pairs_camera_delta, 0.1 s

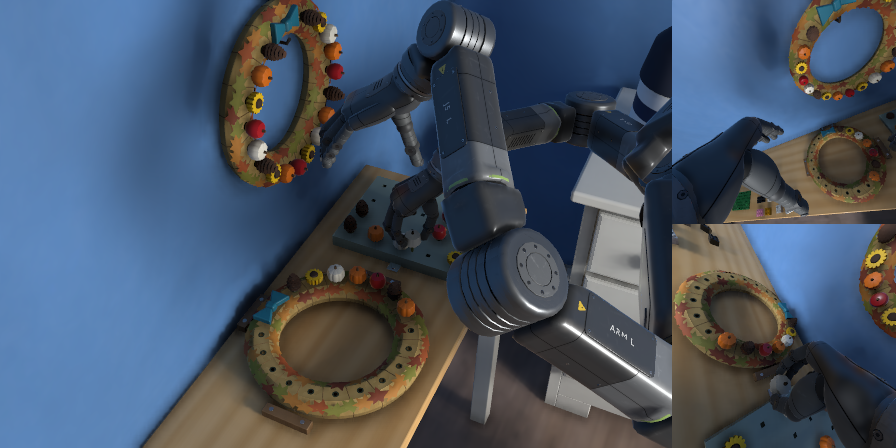R 144 23 1505, 5 75 66, -98 17 -12, 26, tips 15 26 124, 24 66 125, 6 66 125, -10 40 59, -22 41 53. L 52 -96 1098, 5 75 66, 97 12 -21, 96, tips 15 12 123, 21 -106 124, 4 -106 125, -13 -107 122, -28 -104 102. Base. Camera 1139, -5 -75 -66

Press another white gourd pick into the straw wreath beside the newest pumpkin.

R: position x=-6 y=+31 z=-43 rotation rx=-0.1 ry=+0.0 rz=-0.1 grip=-15 thumb thumb_x=+2 thumb_y=+28 thumb_z=-10 index index_x=-2 index_y=-13 index_z=-4 middle middle_x=+0 middle_y=-14 middle_z=-6 ring ring_x=+0 ring_y=+1 ring_z=-1 little little_x=+0 little_y=+0 little_z=-1 | L: position x=+0 y=+0 z=+0 rotation rx=+0.0 ry=+0.0 rz=+0.0 | base forward=+0 left=+0 turn_left=+0.0
